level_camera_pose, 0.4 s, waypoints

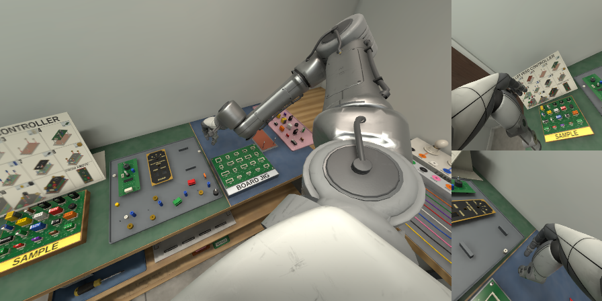R -70 537 539, -3 100 3, -65 -4 76, 12, tips 15 32 134, 16 72 136, 7 47 80, -11 43 72. L -599 220 109, 0 100 0, 63 0 -77, 104, tips 9 10 133, 25 -112 135, 6 -113 135, -11 -113 131. Base. Head -39 48. Camera 637, 0 75 66, 100 0 0
R482634385497600503435496576012t500500500i500500500m500500500r500500500 L350555277500600500563500423104t500500500i500500500m500500500r500500500 B500500500 E500500

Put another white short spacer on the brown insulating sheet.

R456634359498600503453496588012t500499500i501500500 E501500
